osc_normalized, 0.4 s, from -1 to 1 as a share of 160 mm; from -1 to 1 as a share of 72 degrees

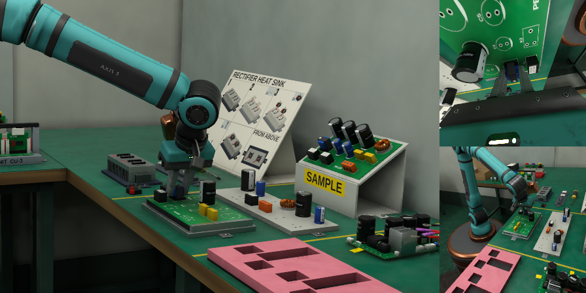R 514 -290 48, 14 40 -91, -94 34 0, 25. Camera -610 -1416 442, 73 66 -18, 67 -74 4

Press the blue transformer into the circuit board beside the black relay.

[0.002, 0.006, -0.037, 0.000, 0.000, 0.000, 0.99]
